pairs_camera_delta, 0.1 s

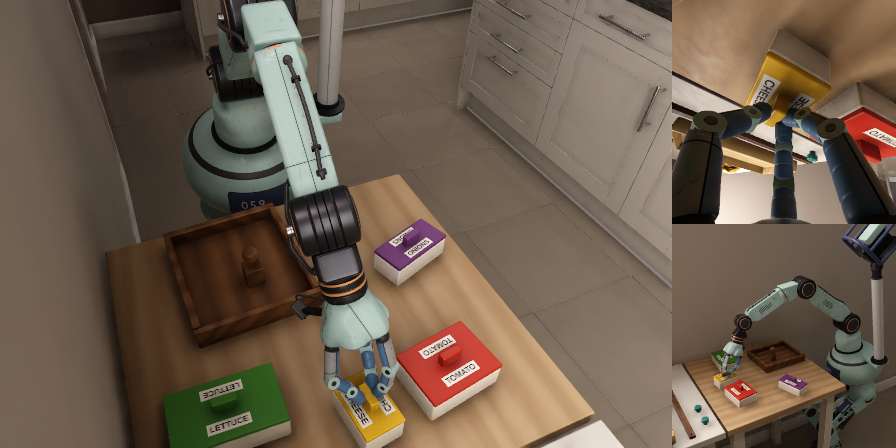R 50 223 745, 25 90 35, 87 -37 33, 7, tips 0 -22 146, 6 2 147, -5 3 146. Base. Camera 744, 0 -73 -68

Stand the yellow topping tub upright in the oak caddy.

position x=-6 y=-34 z=-13 rotation rx=-0.1 ry=+0.2 rz=+0.2 grip=+6 thumb thumb_x=+0 thumb_y=+16 thumb_z=-7 index index_x=-21 index_y=-12 index_z=-16 middle middle_x=+21 middle_y=-11 middle_z=-15 | base forward=+0 left=+0 turn_left=+0.0
